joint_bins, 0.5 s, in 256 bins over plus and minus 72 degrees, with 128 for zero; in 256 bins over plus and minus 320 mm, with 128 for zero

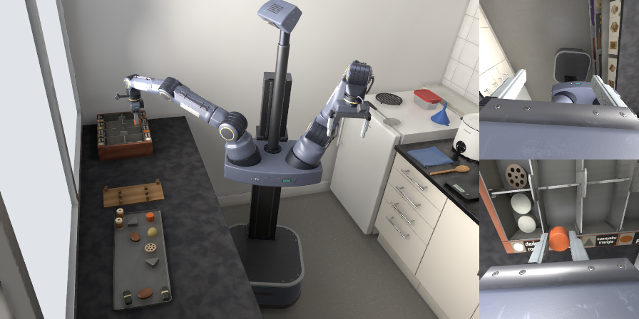R joints 115 51 -25 38 32 79 -58, -251 -730 146, 1 0 -100, -95 -30 -1, 33. L joints -19 15 3 60 -21 111 15, 426 208 518, 0 0 -100, 0 -100 0, 110. Torso joints 563. Base. Camera 1723 -180 1248, -83 1 -56, -2 100 5

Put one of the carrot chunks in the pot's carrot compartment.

129 129 128 126 128 128 127 73 128 128 128 128 128 128 128 255 128 128 128 128
